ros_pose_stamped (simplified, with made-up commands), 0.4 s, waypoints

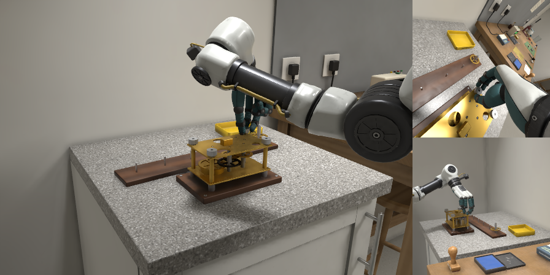R 503 -446 977, 1 1 -100, -11 -99 -1, 16, tips 15 30 125, 24 61 125, 6 61 125, -10 40 65, -21 39 58. Base. Camera 198 306 1227, 45 -83 -32, -88 -48 0
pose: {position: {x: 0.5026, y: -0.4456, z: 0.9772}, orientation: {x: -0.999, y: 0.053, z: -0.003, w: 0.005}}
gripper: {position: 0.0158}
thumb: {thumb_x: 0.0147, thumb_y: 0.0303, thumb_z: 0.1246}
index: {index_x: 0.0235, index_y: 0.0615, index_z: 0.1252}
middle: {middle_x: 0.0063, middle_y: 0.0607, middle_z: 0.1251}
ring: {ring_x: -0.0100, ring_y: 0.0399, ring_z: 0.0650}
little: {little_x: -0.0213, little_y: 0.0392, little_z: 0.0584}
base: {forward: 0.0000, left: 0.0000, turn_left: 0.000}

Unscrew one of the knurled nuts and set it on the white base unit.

pose: {position: {x: 0.5021, y: -0.4452, z: 0.9776}, orientation: {x: -0.999, y: -0.047, z: 0.001, w: 0.003}}
gripper: {position: 0.0000}
thumb: {thumb_x: 0.0152, thumb_y: 0.0355, thumb_z: 0.1238}
index: {index_x: 0.0240, index_y: 0.0585, index_z: 0.1249}
middle: {middle_x: 0.0063, middle_y: 0.0586, middle_z: 0.1244}
ring: {ring_x: -0.0101, ring_y: 0.0398, ring_z: 0.0662}
little: {little_x: -0.0208, little_y: 0.0394, little_z: 0.0598}
